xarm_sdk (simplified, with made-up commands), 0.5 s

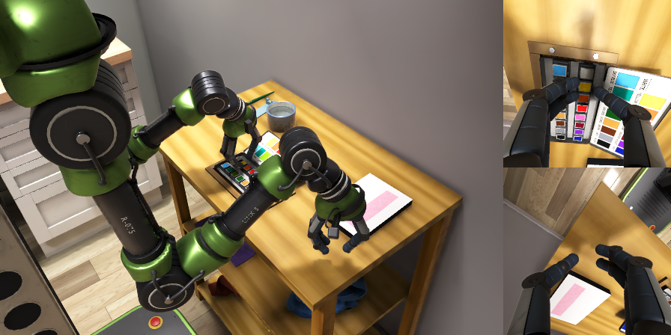R 424 -378 62, 0 0 -100, -65 76 0, 25, tips 0 -21 145, 12 21 147, -12 20 147. L 471 -5 29, 0 0 -100, 100 1 0, 20, tips 0 18 145, 12 -19 146, -12 -19 146. Base. Camera -32 -770 771, 43 63 -65, 79 -61 -6
right.set_servo_cartesian([424.1, -378.2, 62.2, 179.9, 0.0, -139.5])
right.set_gripper_position(166)
right.move_thumb(0.0, -21.3, 145.5)
right.move_index(11.5, 20.6, 146.9)
right.move_middle(-11.5, 20.4, 146.9)
left.set_servo_cartesian([470.5, -4.6, 29.1, 179.9, 0.0, 90.6])
left.set_gripper_position(136)
left.move_thumb(0.0, 18.4, 144.6)
left.move_index(11.5, -19.0, 146.4)
left.move_middle(-11.5, -18.7, 146.3)
base.move(0.0, 0.0, 0.0)

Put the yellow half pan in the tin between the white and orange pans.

right.set_servo_cartesian([424.2, -378.1, 62.2, 179.9, 0.0, -139.5])
right.move_thumb(0.0, -21.9, 145.4)
right.move_index(11.5, 20.5, 146.9)
right.move_middle(-11.5, 20.5, 146.9)
left.set_servo_cartesian([474.0, -4.5, 29.8, 179.9, 0.0, 90.6])
left.set_gripper_position(160)
left.move_thumb(0.0, 22.0, 146.2)
left.move_index(11.5, -19.2, 146.4)
left.move_middle(-11.5, -18.8, 146.3)
base.move(0.1, -0.1, 0.0)
